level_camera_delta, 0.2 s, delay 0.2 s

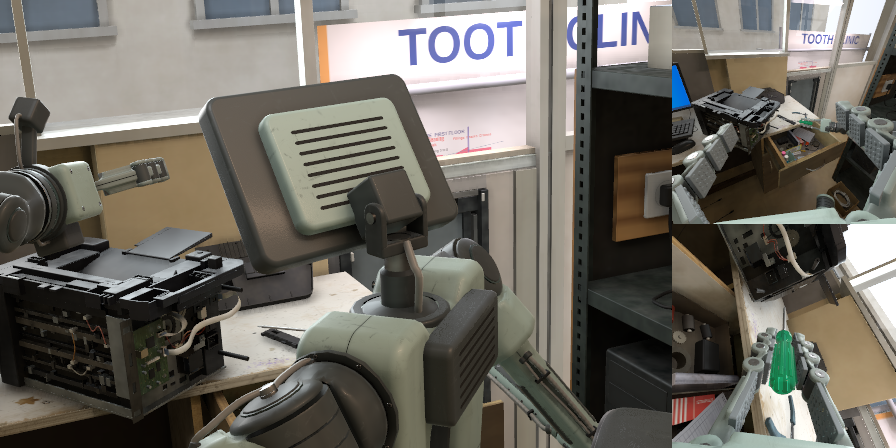R -34 579 1404, -91 4 41, 21 -81 55, 20. L -254 183 880, 15 13 98, 96 -26 -11, 116. Camera 1399, -2 26 97, 100 6 0

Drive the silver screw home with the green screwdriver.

R456497442563503477480 L500500500
